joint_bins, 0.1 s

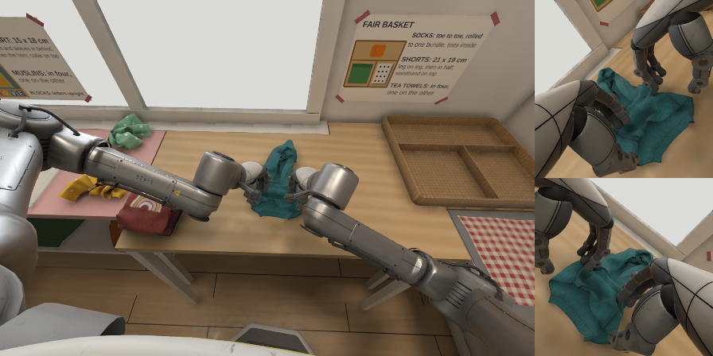R joints 29 25 -56 122 11 -87 57, 522 -15 914, -2 8 -100, 96 29 0, 44, tips 14 20 134, 25 81 135, 6 81 135, -12 81 131. L joints 62 55 -98 129 15 -61 96, 518 98 914, -3 -9 -100, -95 31 0, 43, tips 14 -21 134, 25 -81 135, 6 -81 135, -12 -81 131. Torso joints 804. Base. Head 9 52. Camera 130 12 1496, 61 9 -79, 15 -99 0

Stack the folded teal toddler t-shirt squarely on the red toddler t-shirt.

127 128 128 127 127 130 128 109 128 128 128 128 128 128 128 128 128 128 128 128 127 127 128 126 127 129 128 106 128 128 128 128 128 128 128 128 128 128 128 128 128 128 128 128 128 128
